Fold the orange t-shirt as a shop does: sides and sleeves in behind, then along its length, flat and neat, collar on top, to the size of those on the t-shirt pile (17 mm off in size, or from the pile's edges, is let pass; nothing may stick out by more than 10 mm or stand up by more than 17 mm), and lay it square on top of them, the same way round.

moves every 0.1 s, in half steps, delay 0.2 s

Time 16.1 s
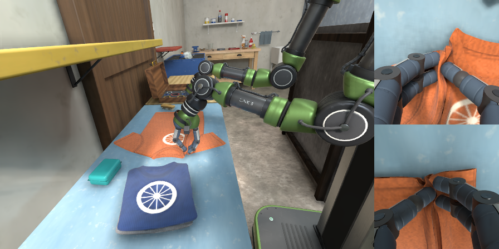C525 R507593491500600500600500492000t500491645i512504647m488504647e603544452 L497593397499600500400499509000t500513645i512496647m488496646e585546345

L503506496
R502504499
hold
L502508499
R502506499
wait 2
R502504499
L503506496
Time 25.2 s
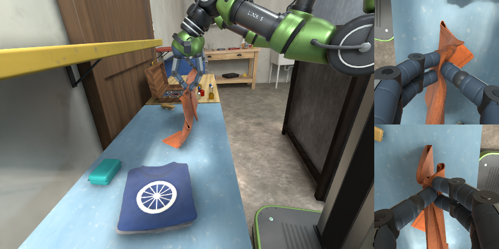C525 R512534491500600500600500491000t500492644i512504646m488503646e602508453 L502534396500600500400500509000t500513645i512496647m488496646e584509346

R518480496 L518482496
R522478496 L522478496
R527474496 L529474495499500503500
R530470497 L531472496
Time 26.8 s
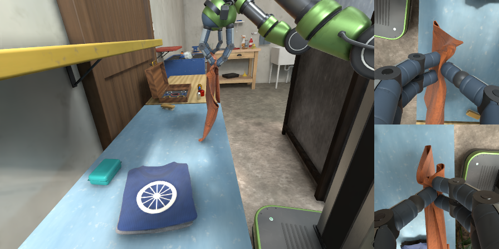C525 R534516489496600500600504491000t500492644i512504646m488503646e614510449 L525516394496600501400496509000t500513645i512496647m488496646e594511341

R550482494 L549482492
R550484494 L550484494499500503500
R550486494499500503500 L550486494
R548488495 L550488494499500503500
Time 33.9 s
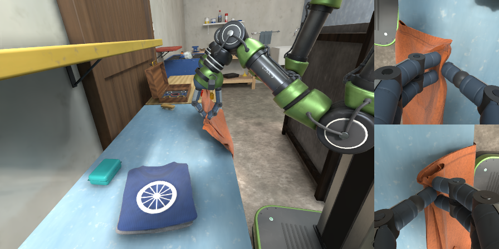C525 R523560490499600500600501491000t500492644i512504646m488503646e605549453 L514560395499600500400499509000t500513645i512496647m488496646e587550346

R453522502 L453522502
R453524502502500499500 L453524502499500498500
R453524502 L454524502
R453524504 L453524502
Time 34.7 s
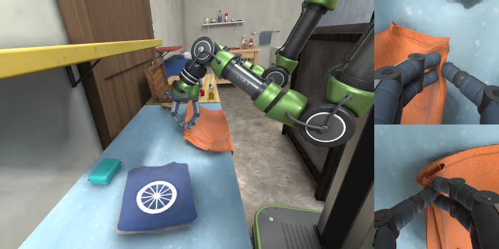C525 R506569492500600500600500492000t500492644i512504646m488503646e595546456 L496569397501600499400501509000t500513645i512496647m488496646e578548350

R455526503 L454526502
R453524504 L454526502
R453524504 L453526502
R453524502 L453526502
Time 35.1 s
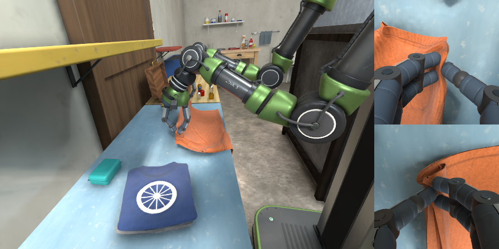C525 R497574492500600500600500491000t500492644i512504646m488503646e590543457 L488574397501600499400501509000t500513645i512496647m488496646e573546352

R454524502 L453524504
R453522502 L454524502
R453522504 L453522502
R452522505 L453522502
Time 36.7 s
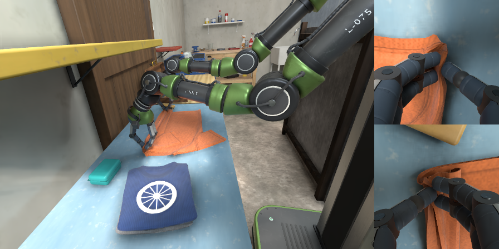C525 R467588495500600500600500492000t500492644i512504646m488503646e565526464 L457589400501600499400501509000t500513645i512496647m488496646e552534359

R488504499 L490504498
L493500499
R497500499 L496500500
hold
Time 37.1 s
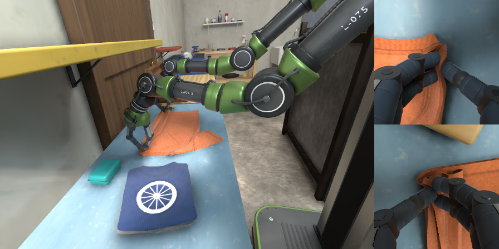C525 R463589495500600500600500492000t500492644i512504646m488503646e562524464 L454590400500600499400500509000t500513645i512496647m488496646e549532360

hold
hold
R500496500t500521489i500484491m500483491 L499498498i500518490
R497496499t500512493i500493495m500492495 L497498499t500486493i500508495m500507495
R496498500t500494499i500511499m500510499 L495498498t500503498i500490499m500490499
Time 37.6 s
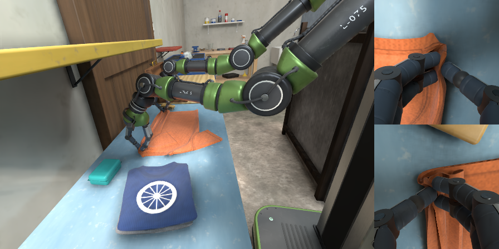C525 R463590495500600500600500492000t500492644i512504646m488503646e562523464 L454590400500600499400500509000t500513645i512496647m488496646e549532360

R496498500t500481501i500522500m500517500 Lt500515500i500483499m500478500
R496498500t500478502i500524501m500521500 L496498497t500518501i500479500m500478501
R496498497t500484502i500517501m500519501 L496498500i500481501m500482501
R496498497m500511501 L496498500t500506501i500489501m500492500
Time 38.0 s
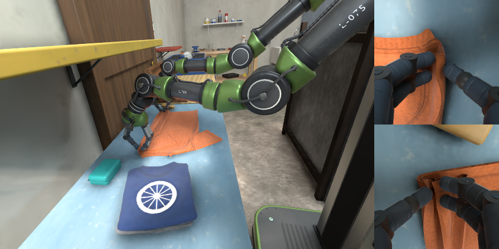C525 R462590496500600500600500491024t500478645i512521646m488517646e561522465 L453590400500600499400500509026t500524645i512483646m488479646e548531360

R496496497i500502500 L496498500t500501500
R497496499 L496498500
R497496499 L496498500t500499500
R497498499 L496498500
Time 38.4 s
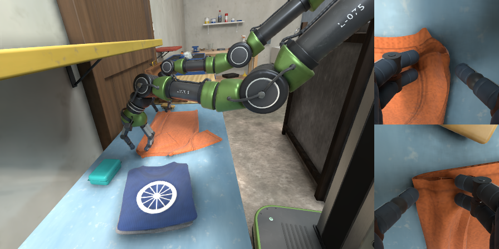C525 R461590496500600500600500492040t500471646i512528646m488528647e559521465 L452590400500600499400500509040t500530645i512472647m488472646e547530361

R497498499 L496498497
R499498498
L501498497
R502494499 L502496499
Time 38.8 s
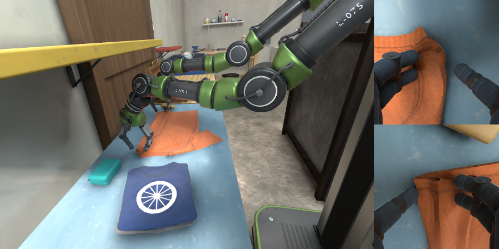C525 R460590496500600500600500492040t500471646i512528646m488528647e558519465 L451590401500600499400500509040t500529645i512472647m488472646e546529361

R502492499 L502494499
R502486499 L502488499
R504482498 L502482499
R504476498 L504476498
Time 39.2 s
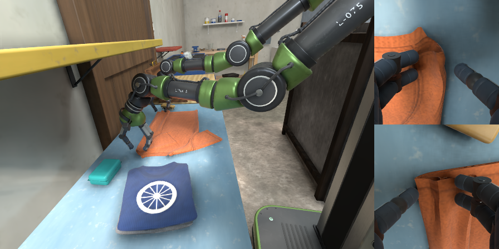C525 R460589496500600500600500492040t500471646i512528646m488528647e558519465 L451589401500600499400500509040t500529645i512472647m488472646e546529361

R505470497 L504470498
R505466497 L505466497
R508464498 L508464498
R512462497 L512464497
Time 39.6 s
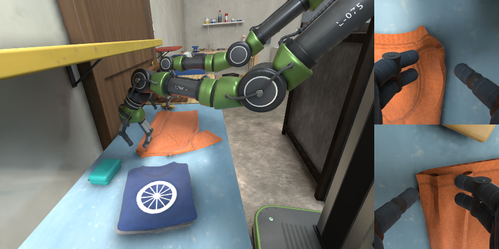C525 R460584496500600500600500492040t500471646i512528646m488528647e559521465 L451585401500600499400500509040t500529645i512472647m488472646e546530361

R514462498 L514464498
R519464498 L518464496
R522466496 L521466497
R522470496 L522470496
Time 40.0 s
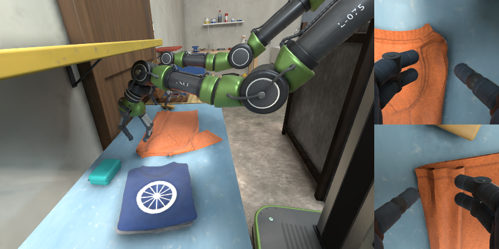C525 R462578496500600500600500491040t500471646i512528646m488528647e562523464 L453579400500600499400500509040t500529645i512472647m488472646e548531360

R521474497 L521476497
R516482497 L516484497
R512488497 L513488499
R507494497
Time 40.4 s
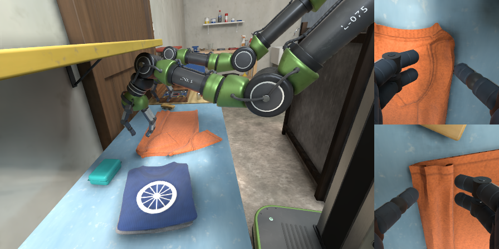C525 R465574495500600500600500491040t500471646i512528646m488528647e564526464 L456574400500600499400500509040t500529645i512472647m488471646e550533360

hold
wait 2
R504498498t500505500i500496500m500495500 L504498498t500499500i500501500
R508498498 L509498500t500493498i500505499m500505499
R513498499i500496500 L519498502t500497500i500503500m500503500
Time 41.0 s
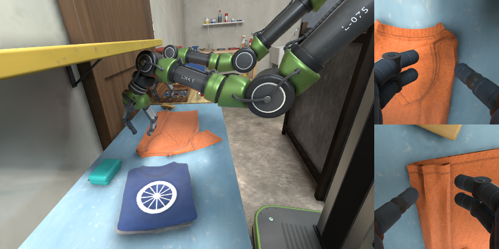C525 R466573495500600500600500491038t500472646i512527646m488527647e565526464 L457574400500600499400500509040t500529645i512472647m488471646e551533360

R517498499t500506499i500496500m500495499 L526498503t500495499i500504499m500504499
R523498498t500501500i500498500m500499500 L536498505t500488497i500510498m500510498
R530498497 L544498508t500499500i500502500m500501500
R537500498 L556498511t500494499i500506499m500506500
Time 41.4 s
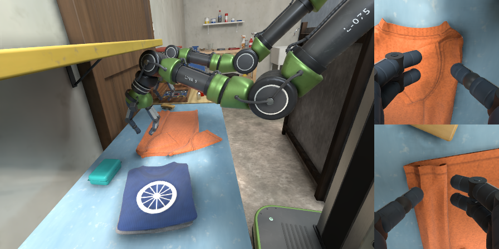C525 R468573495500600500600500491027t500478645i512523646m488522646e567528463 L461573401500600499400500509027t500522644i512478646m488477645e553535359

R541500498m500501500 L564500514t500507503i500496502m500496502
R547502498t500499500 L571500515i500496501m500497501
R550502499 L577500517
R552504498 L581502517
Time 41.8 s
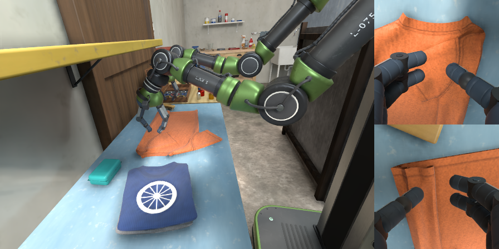C525 R475574495500600500600500492029t500476646i512523646m488523647e572533462 L471574403500600499400500509027t500523645i512478646m488478646e561539358

R552504498 L584504518t500501500
R552506498499500498500 L583506516502500499500
R552508498 L582506519
R552510498 L581508517
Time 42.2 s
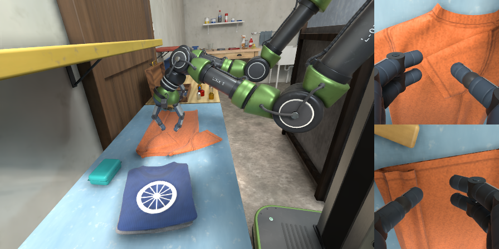C525 R484575495500600500600500491030t500476646i512523646m488523647e580538461 L485574407500600500400500509032t500525646i512476647m488476646e570544356

R552510498 L579510518
R550512499 L581514517
R549514497 L580516520
R549516497 L580518520
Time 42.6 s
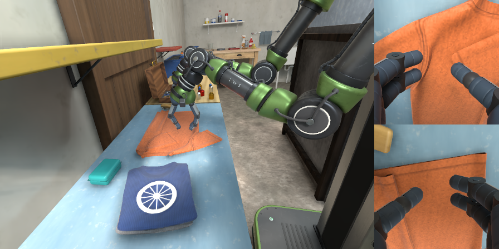C525 R493577495500600500600500491030t500476646i512523646m488523647e587542459 L499576410500600500400500509032t500525646i512476647m488476646e578547354

R549516497 L577518519
R546516498 L574520516
R543516498 L569518514
R537514498 L560518514
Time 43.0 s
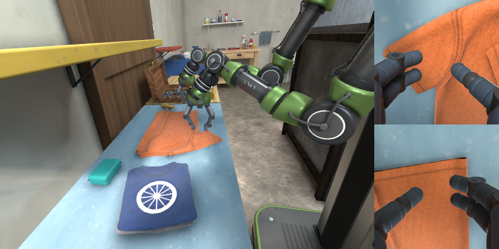C525 R501580495500600500600500491030t500476646i512523646m488523647e594545457 L513579414500600500400500509032t500525646i512476647m488476646e586549351

R532512498 L552516511
R528510498 L542512509
R522508499 L534508506
R514504498 L524506504
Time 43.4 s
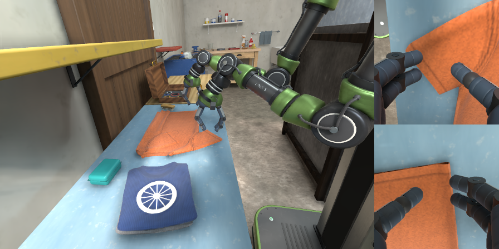C525 R507583495500600500600500491030t500476646i512523646m488523647e599547455 L522582416500600500400500509032t500525646i512476647m488476646e590550348

R510502498 L517504503
hold
hold
hold
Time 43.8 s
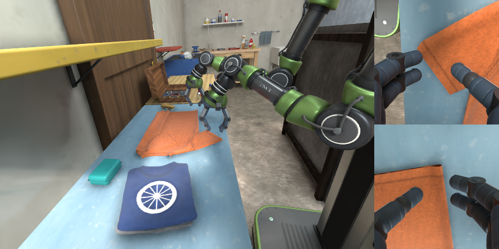C525 R509583495500600500600500491030t500476646i512523646m488523647e601548454 L525584417500600500400500509032t500525646i512476647m488476646e591550347

R501502497 L501502497
R501506497 L501506497
R502512499 L501512497
R502518499 L501518497
R502522499 L501522497
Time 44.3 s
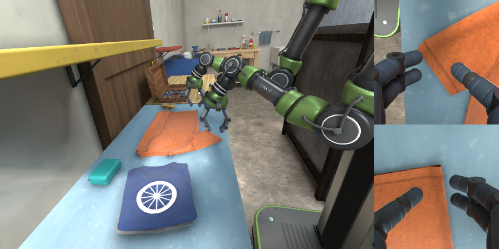C525 R509585495501600500600499491030t500476646i512523646m488523647e601548454 L525585417500600500400500509032t500525646i512476647m488476646e591551347

R502526499 L501526497
R504524498 L501526497
R504524498501502502500 L501524497
R501518497 L501516497
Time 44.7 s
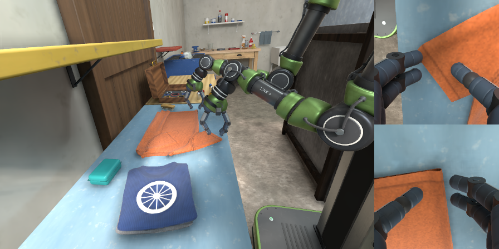C525 R509589495501600500600499491030t500476646i512523646m488523647e602548454 L525589417500600500400500509032t500525646i512476647m488476646e592551346

R501512497 L503512496
hold
hold
R502500499
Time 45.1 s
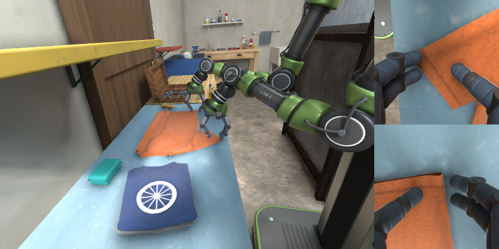C525 R509592495500600500600500491030t500476646i512523646m488523647e603548453 L525592417500600500400500509032t500525646i512476647m488476646e592551346

hold
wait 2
R501500497 L500502500
R501502497 L500504500
R501504497 L501506497
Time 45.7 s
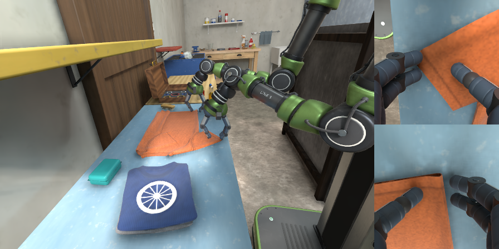C525 R509592495500600500600500491030t500476646i512523646m488523647e603548453 L525592417500600500400500509032t500525646i512476647m488476646e592551346

R502504499 L501506497
R502504499 L501508497
R502504499 L502508499
R501504497 L502508499
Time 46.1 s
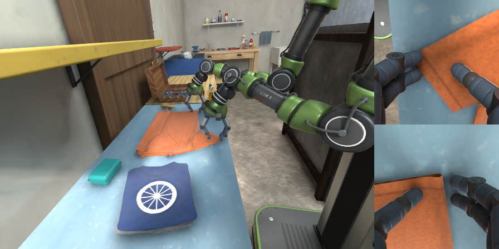C525 R509593495500600500600500491030t500476646i512523646m488523647e603548453 L525593417500600500400500509032t500525646i512476647m488476646e592551346

R501506497 L504508498
hold
R502502499 Lt500501500
hold
